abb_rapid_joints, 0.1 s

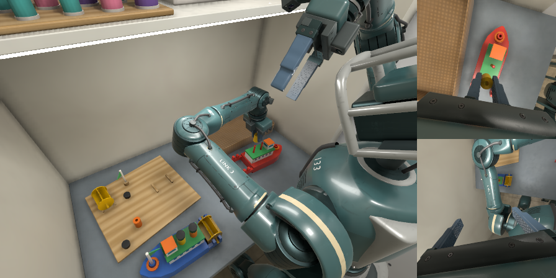R joints 144 -1 -67 70 -39 86 -98, 196 159 544, -5 54 -84, 24 -81 -53, 110. L joints 103 12 -95 96 104 -73 -8, 407 -71 157, 1 -24 -97, -100 1 -1, 23. Torso joints 379. Base. Camera 18 450 710, 60 -42 -68, -56 -83 2
T_ROB_R: MoveAbsJ [144.1,-0.6,-66.8,70.3,-39.3,86.1,-98.0], vmax, fine, tool0;
T_ROB_R: g_MoveTo 110.0;
T_ROB_L: MoveAbsJ [103.3,12.1,-95.1,95.8,104.2,-72.7,-8.2], vmax, fine, tool0;
T_ROB_L: g_MoveTo 22.6;
Set_torso [378.8];
Set_base [0.0,0.0,0.0];

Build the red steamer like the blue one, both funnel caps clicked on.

T_ROB_R: MoveAbsJ [144.1,-0.6,-66.8,70.2,-39.4,86.1,-98.1], vmax, fine, tool0;
T_ROB_L: MoveAbsJ [102.2,7.7,-94.4,93.8,103.8,-72.8,-10.3], vmax, fine, tool0;
T_ROB_L: g_MoveTo 15.8;
